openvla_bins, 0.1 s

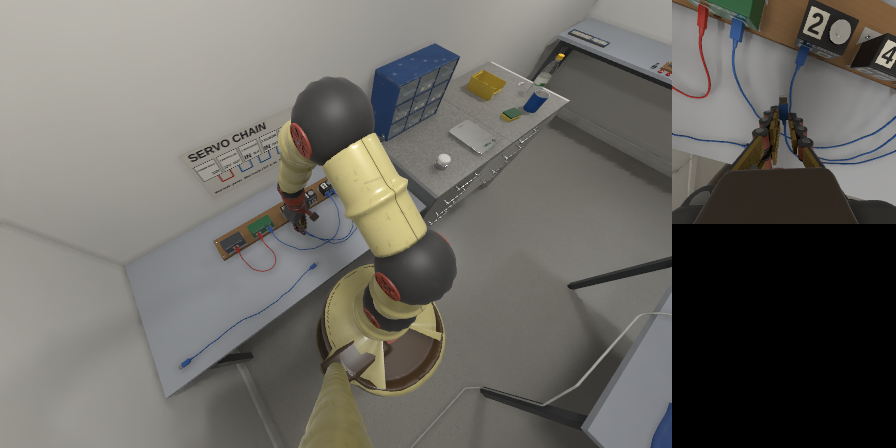R -141 16 935, -1 48 88, 52 -74 41, 14. Base. Camera 1728, 0 -47 -88

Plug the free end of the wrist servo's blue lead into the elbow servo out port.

127 121 138 128 137 144 0 128 128 128
